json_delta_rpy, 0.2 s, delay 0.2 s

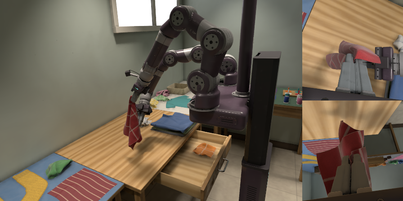R 485 98 971, -16 74 -66, -98 -21 0, 6. L 460 148 1146, 57 -5 -82, 12 -98 14, 2. Base. Camera -198 959 1485, 53 -79 -32, -84 -54 -7

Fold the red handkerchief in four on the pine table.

{"right": {"position": {"x": -1.1, "y": -4.0, "z": 1.3}, "rotation": {"roll": -1.4, "pitch": 0.0, "yaw": -0.3}, "grip": 0.00}, "left": {"position": {"x": 0.7, "y": 0.6, "z": -1.3}, "rotation": {"roll": -0.9, "pitch": 1.2, "yaw": 1.8}, "grip": 0.05}}
